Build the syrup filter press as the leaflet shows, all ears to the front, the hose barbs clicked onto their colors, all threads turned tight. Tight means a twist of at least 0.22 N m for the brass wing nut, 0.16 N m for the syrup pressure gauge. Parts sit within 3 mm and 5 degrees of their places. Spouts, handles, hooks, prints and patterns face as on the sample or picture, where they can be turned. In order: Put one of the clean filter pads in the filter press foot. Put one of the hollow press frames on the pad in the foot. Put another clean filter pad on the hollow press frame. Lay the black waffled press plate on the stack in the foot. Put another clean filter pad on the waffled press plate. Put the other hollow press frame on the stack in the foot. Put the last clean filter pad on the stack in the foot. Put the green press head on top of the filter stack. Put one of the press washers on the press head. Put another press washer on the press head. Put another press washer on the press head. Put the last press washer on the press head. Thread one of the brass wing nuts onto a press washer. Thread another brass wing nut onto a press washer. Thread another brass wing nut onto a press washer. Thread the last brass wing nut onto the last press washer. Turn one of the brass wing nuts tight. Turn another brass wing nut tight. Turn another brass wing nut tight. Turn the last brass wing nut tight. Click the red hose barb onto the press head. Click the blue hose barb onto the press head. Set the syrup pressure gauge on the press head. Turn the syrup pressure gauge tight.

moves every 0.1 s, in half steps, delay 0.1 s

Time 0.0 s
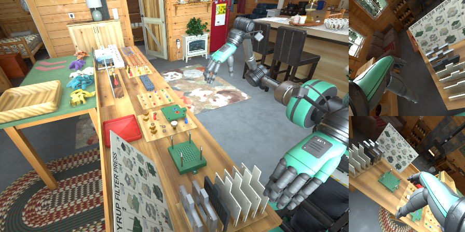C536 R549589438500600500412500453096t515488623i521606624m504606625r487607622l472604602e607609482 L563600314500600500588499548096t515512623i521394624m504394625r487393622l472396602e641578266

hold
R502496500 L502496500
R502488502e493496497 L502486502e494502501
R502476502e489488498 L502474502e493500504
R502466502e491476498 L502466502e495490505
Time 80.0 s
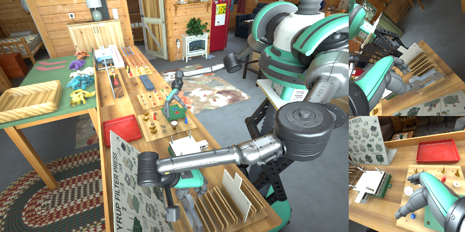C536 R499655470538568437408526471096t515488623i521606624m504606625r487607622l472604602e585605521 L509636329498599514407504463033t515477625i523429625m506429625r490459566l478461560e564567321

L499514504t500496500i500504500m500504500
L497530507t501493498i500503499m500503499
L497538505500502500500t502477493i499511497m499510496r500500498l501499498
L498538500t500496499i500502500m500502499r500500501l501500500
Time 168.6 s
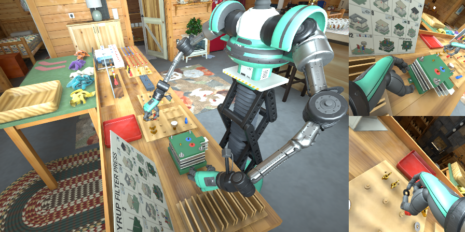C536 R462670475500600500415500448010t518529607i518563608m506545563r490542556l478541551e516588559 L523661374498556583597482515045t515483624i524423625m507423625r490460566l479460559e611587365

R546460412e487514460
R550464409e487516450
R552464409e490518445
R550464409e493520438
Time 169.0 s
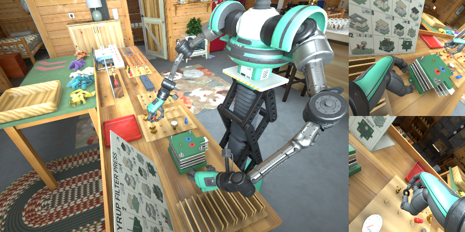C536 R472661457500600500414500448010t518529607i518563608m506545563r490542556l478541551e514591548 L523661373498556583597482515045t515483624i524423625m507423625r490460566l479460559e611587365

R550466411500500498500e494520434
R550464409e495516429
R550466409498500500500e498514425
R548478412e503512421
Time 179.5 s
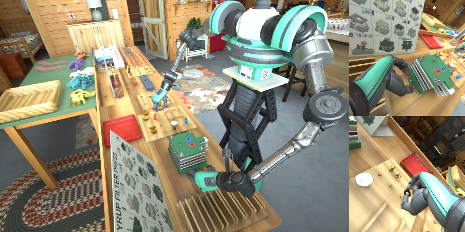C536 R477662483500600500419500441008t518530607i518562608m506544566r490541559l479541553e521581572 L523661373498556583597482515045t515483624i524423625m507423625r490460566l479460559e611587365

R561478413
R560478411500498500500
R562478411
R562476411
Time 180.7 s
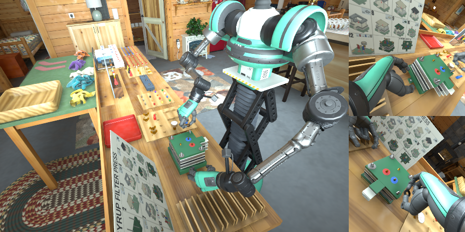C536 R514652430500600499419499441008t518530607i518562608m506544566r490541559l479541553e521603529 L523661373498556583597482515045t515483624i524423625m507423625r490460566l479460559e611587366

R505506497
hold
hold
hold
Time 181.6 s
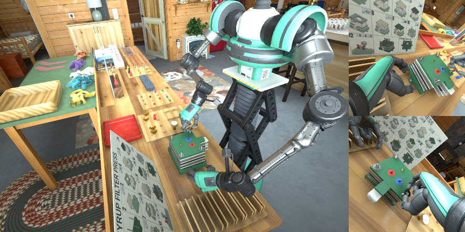C536 R515655428500600499419499441008t518530607i518562608m506544566r490541559l479541553e521604529 L523661373498556583597482515045t515483624i524423625m507423625r490460566l479460559e611587366

R500510500
R500512500
R502514500
R500516500
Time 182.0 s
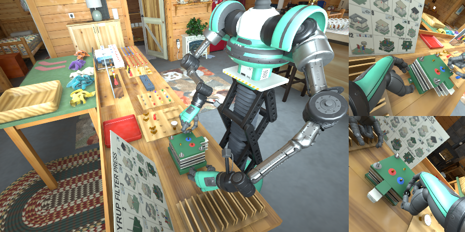C536 R515657428500600499419499441008t518530607i518562608m506544566r490541559l479541553e522605529 L523661373498556583597482515045t515483624i524423625m507423625r490460566l479460559e611587366

R500516500
R500510500
R500504500
hold
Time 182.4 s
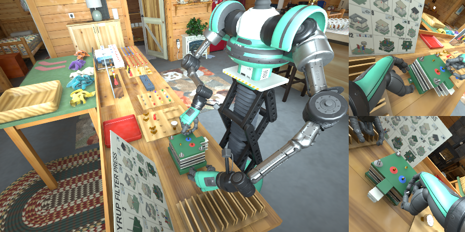C536 R515660428500600499419499441008t518530607i518562608m506544566r490541559l479541553e523605529 L523661373498556583597482515045t515483624i524423625m507423625r490460566l479460559e611587366

hold
Ri500496499
Rt500501500i500499500
Rt500499500i500501500
Rt500498500
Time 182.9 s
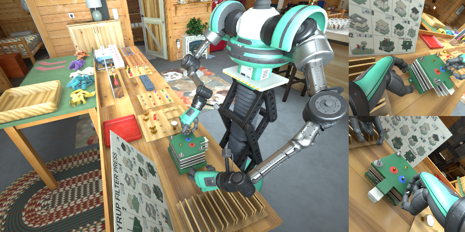C536 R515660428500600499419499441008t517530607i518562608m506544566r490541559l479541553e523605529 L523661373498556583597482515045t515483624i524423625m507423625r490460566l479460559e611587366

Rt500497500i500502500
Rt500497500i500503500
Rt499494500i499508500m500500504r500500502l500500502
Rm500500506r500500504l500500503
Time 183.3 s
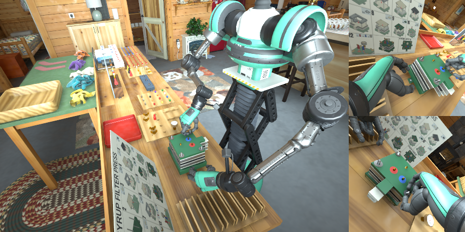C536 R515660428500600499419499441013t517526607i518565608m506544566r490541559l478541553e523605529 L523661373498556583597482515045t515483624i524423625m507423625r490460566l479460559e611587366

Rt499497499m500500506l500500503
Rm500500504r500501503
Rm500500503r500500502l500500502
Rr500500502
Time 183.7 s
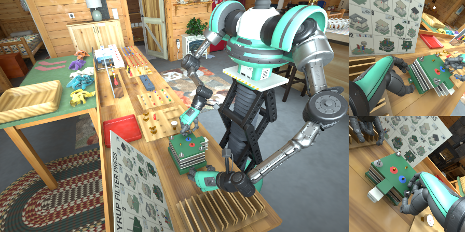C536 R515660428500600499419499441020t516522606i517571608m506544573r490541563l478541557e523605529 L523661373498556583597482515045t515483624i524423625m507423625r490460566l479460559e611587366

R500496500
R500482500r500500502l501499501
R500468500r500499501
R500456500r500499501
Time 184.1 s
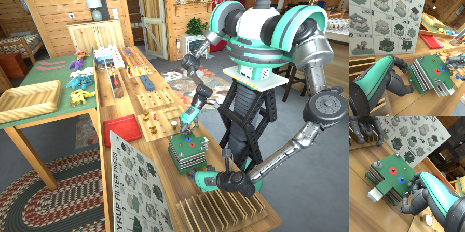C536 R515656428500600498419499441020t516522606i517571608m506544574r490541565l478540559e522605529 L523661373498556583597482515045t515483624i524423625m507423625r490460566l479460559e611587366

R500452500l500499501
R502456500e485488497
R500464500
R500480502
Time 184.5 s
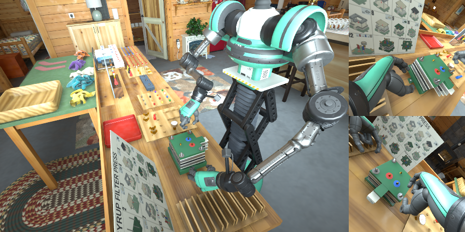C536 R515647428500600498419499441020t516522606i517571608m506544574r490540566l478539559e519602528 L523661373498556583597482515045t515483624i524423625m507423625r490460566l479460559e611587365

hold
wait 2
Rt501500501i500501501
Rt501495509i498508510
Rt502483516i497521516
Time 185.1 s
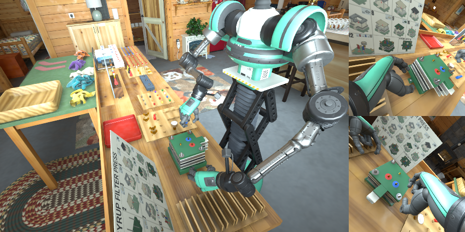C536 R515646428500600499419499441020t517522607i517572609m506544574r490540566l478539559e519602528 L523661373498556583597482515045t515483624i524423625m507423625r490460566l479460559e611587365

Rt499472515i499527513
Rt500472507i500521505
Rt499483501i501513499
Rt498492499
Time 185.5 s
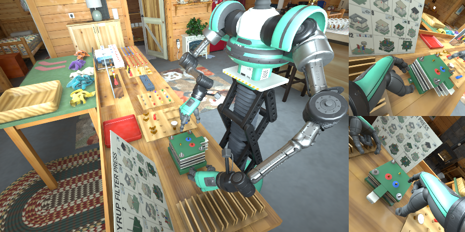C536 R515646428500600499419499441068t517490623i515603624m506544574r490540566l478539559e519602528 L523661373498556583597482515045t515483624i524423625m507423625r490460566l479460559e611587365

hold
Ri500501500
hold
hold
R491500506500510500500t500510501i500488502
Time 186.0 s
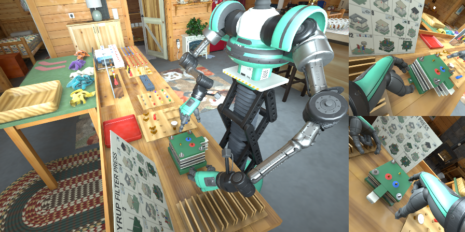C536 R515646428500600499419499441072t515488623i515606623m506544574r490540566l478539559e519602528 L523661373498556583597482515045t515483624i524423625m507423625r490460566l479460559e611587365

R480500513500524500500t500515502i500483502
R469498519500536500500t500515501i500484501
R462498525500546500500t500512500i500488500
R455502530500554500500t500511500i500489500
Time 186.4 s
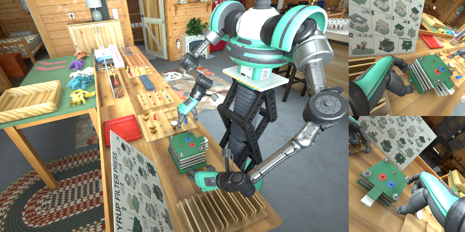C536 R510646431500600498409499459048t515503625i515588625m506544574r490540566l478539559e521604527 L523661373498556583597482515045t515483624i524423625m507423625r490460566l479460559e611587365

R452504533500558500500t500513500i500488500
R450512534500560500500t500512500i500488500e508506482
R450518532502560500500t500510500i500488500
R450522532502560500500t500509500i500488500
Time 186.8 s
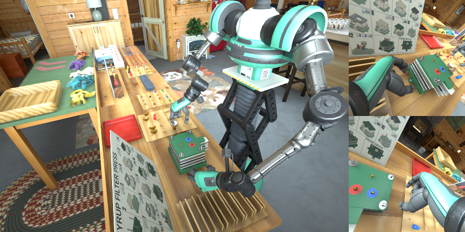C536 R501648438500600498400500496028t515516625i515575626m506544574r490540566l478539559e523606525 L523661373498556583597482515045t515483624i524423625m507423625r490460566l479460559e611587365

R450526534500560500500t500509500i500494500
R450528534500562502500t500500499
R450528534502562500500t500505499i501493499m500500499r500500499l501500499
R450526534502560500500t500502500i500498500m499500500r500500501l501500500
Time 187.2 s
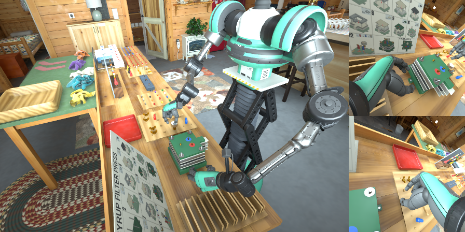C536 R488654446500600499412500547015t515524624i515565626m507544574r490540566l478539559e527608517 L523661373498556583597482515045t515483624i524423625m507423625r490460566l479460559e611587365

R450526534500560500500t500504500e498492464
R450526532500560502500t500499500i500501500m500500501r500500501
R450526532500558502500t500504499i500496499m500500499r500500499l500500499
R453524529500554500500t500502500i500501500m501500500r500500499l500500501
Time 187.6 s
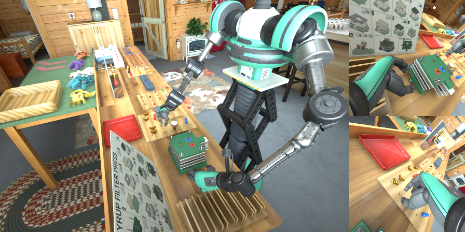C536 R477660453500600499441500581011t515527624i516562625m506544574r490540566l479539559e527605509 L523661373498556583597482515045t515483624i524423625m507423625r490460566l479460559e611587366

R459522526500548500500l500500501
R470516521500536500500m500500501
R481510514500524500500
R490504508500512500500
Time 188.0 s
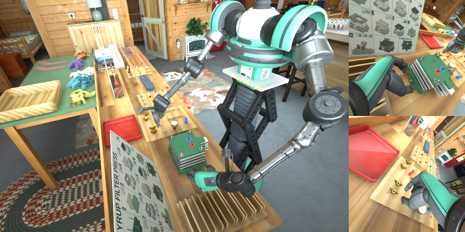C536 R469665458500600500470500595009t515530624i516563625m507544574r490540566l479539560e525601502 L523661373498556583597482515045t515483624i524423625m507423625r490460566l479460559e611587366

R497500503500504500500
hold
hold
hold
hold
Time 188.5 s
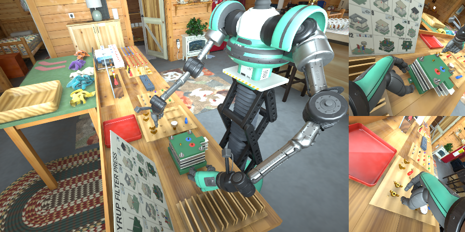C536 R468665459500600500474500596009t515529624i516563625m506544574r490540566l479539560e525601501 L523661373498556583597482515045t515483624i524423625m507423625r490460566l479460559e611587366

hold
R498520500500504502500
R496540501500508502500
R498546500e494484473
R498542498500502500500e492478475
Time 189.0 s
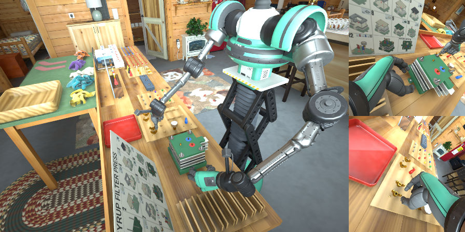C536 R468672459500600500477500597009t515529624i516563625m506544574r490540566l479539560e525599497 L523661373498556583597482515045t515483624i524423625m507423625r490460566l479460559e611587366

R498532500e495482479
R500518500e497490486
R500508502e497498495
hold
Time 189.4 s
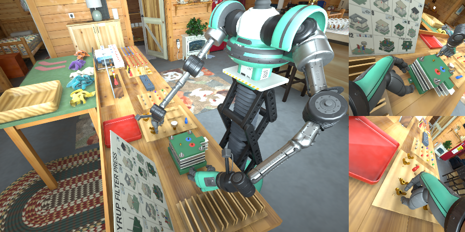C536 R468677459500600500477500597009t515529624i516563625m506544574r490540566l479539560e524596494 L523661373498556583597482515045t515483624i524423625m507423625r490460566l479460559e611587366

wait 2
Rt500502500i500498500
Rt500505500i500495500
hold
Rt500504500i501495500
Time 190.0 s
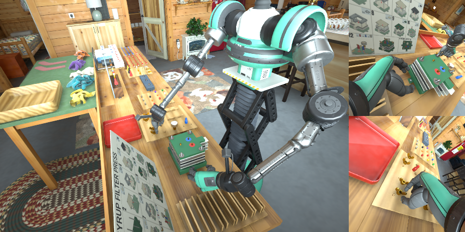C536 R468677459500600500477500597004t515532624i516560626m506544574r490540566l479539560e524596494 L523661373498556583597482515045t515483624i524423625m507423625r490460566l479460559e611587366

Rt500504500i501495500
Ri501495500
Rt499504500i500495500
Rt499504500i500495500
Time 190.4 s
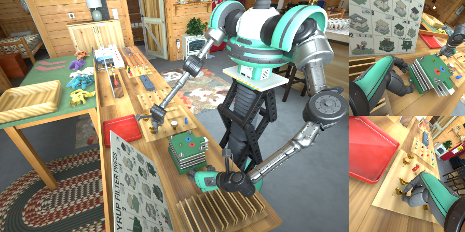C536 R468677459500600500477500597000t515537624i517555626m506544574r490540566l479539560e524596494 L523661373498556583597482515045t515483624i524423625m507423625r490460566l479460559e611587366

Rt500500499i500498500l500500499
Rt501505498i501493497m500500499
Rt502511496i502489495m500500497r500500497l501500497
Rt502515495i503487494
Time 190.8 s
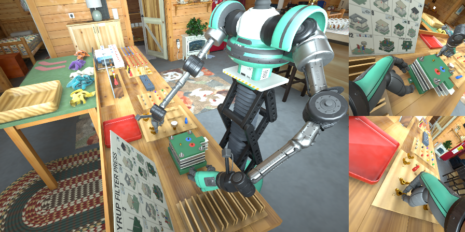C536 R468677459500600500477500597000t515537624i517552626m506544574r490540565l478539559e524596494 L523661373498556583597482515045t515483624i524423625m507423625r490460566l479460559e611587366

Ri502488495m500500497r500500497l501501497
Ri502487495m500500497r500500497l501501497
Rm500500497
Rt502512496m500500497r500500497l500500498
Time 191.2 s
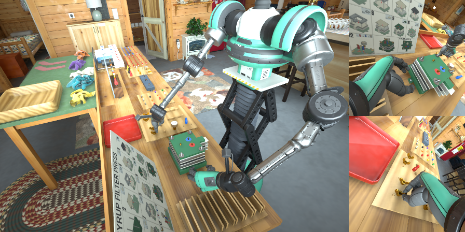C536 R468677459500600500477500597000t515539624i517552625m506544570r490540561l479540555e524596494 L523661373498556583597482515045t515483624i524423625m507423625r490460566l479460559e611587366

hold
R500496500m500500497r500501497l500500498
R500476500
R500452500m500500497r500501498l500501498
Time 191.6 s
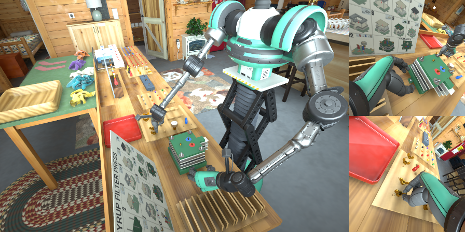C536 R468677459500600500477500597000t515539624i518552625m506544566r490540558l479540553e524597496 L523661373498556583597482515045t515483624i524423625m507423625r490460566l479460559e611587366

R502434498500494500500
R505430493500482500500
R511446483500464500500t503513495m500501498r500501499l500501499
R513466475500448502500
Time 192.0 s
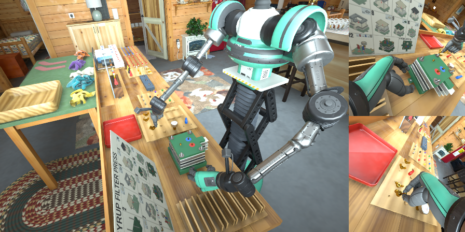C536 R468663458499600499468500595000t515539624i518552625m506544564r490541557l478541552e522600505 L523661373498556583597482515045t515483624i524423625m507423625r490460566l479460559e611587366

R516478470500440502500
R516480470500438502500r499502499
R516480470500438502500e487500542
R514480470500438502500
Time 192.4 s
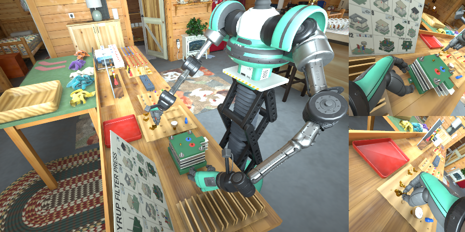C536 R471658451498600499430499571000t515539624i518552626m506545563r490543556l478542551e521602513 L523661373498556583597482515045t515483624i524423625m507423625r490460566l479460559e611587366

R514480470498440502500
R514480470498440500500
R514480470498438500500
R514478468498438502500
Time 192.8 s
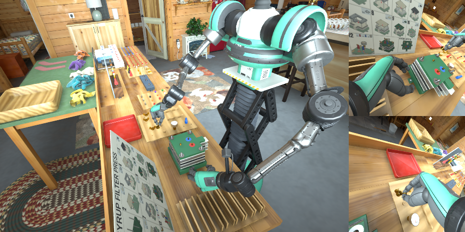C536 R474653444497600498405498532000t515539624i518552626m506545563r490543555l478542551e518601522 L523661373498556583597482515045t515483624i524423625m507423625r490460566l479460559e611587366

R514480470498440502500e481482535
R514480470500440502500e479478533
R514478470500438500500
R514478470498438500500
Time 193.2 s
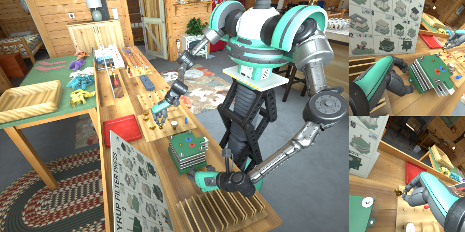C536 R478649437497600497401497486000t515539624i518552626m506545563r490543555l478542551e514597529 L523661373498556583597482515045t515483624i524423625m507423625r490460566l479460559e611587366

R512478469496440501500
R514480468498440500500t503512496
R517480464498438502500e480472511
R517484457498438502500
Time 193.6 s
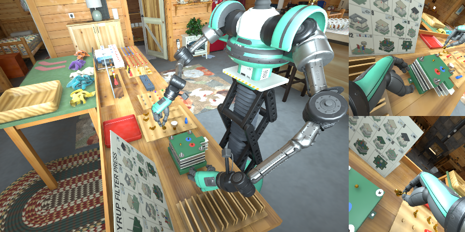C536 R481644430498600495418495443000t515539624i518552626m506545563r490543555l478542551e510592532 L523661373498556583597482515045t515483624i524423625m507423625r490460566l479460559e611587366

R522490444498440500500
R532496430498438500500
R534498421498438502500
R535498417498440500500
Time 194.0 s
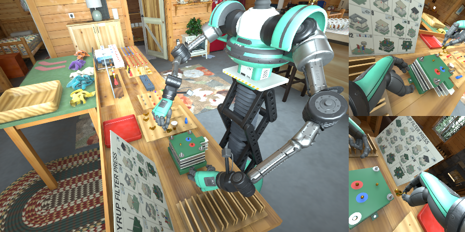C536 R487643417499600494453494412000t516539624i518552625m506545563r490543555l478542551e507588524 L523661374498556583597482515045t515483624i524423625m507423625r490460566l479460559e611587366

R537500416500440500500
R537500418498440502500
R535500425498444502500
R529504434498452500500
